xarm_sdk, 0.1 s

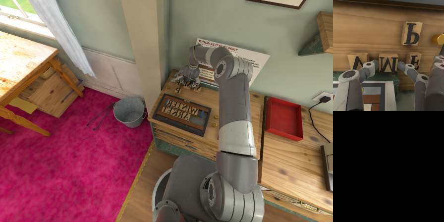R 729 277 43, 0 5 -100, 3 100 5, 48, tips 0 -37 176, 30 118 163, 0 34 178, -30 117 163. Base. Camera 3 180 878, 46 17 -87, 35 -94 0
arm.set_servo_cartesian([729.1, 276.9, 43.1, 176.9, -0.2, 178.5])
arm.set_gripper_position(269)
arm.move_thumb(0.0, -37.4, 176.2)
arm.move_index(30.3, 118.1, 162.8)
arm.move_middle(0.0, 34.1, 178.2)
arm.move_ring(-30.3, 117.1, 163.3)
base.move(0.0, 0.0, 0.0)

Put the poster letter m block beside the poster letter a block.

arm.set_servo_cartesian([729.2, 277.1, 53.9, 176.9, -0.1, 178.5])
arm.set_gripper_position(186)
arm.move_thumb(0.0, -35.5, 176.0)
arm.move_index(30.3, 119.1, 161.8)
arm.move_middle(0.0, 31.4, 177.8)
arm.move_ring(-30.3, 115.1, 164.4)
